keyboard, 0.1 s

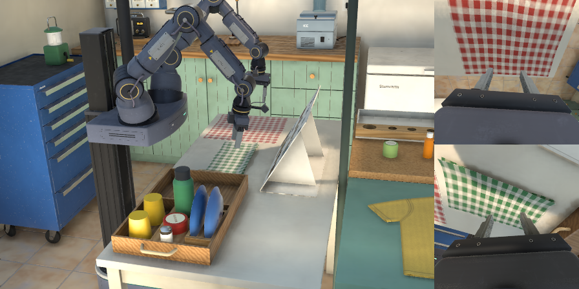R 42 750 1836, -17 98 9, 13 11 -99, 60. L 151 736 2305, -7 100 2, -95 -7 30, 60. Base. Camera 844, -2 38 92, 100 4 0

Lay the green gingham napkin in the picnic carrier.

R> a2 r3 w10 k2 e5 l2 L> f6 w10 l1
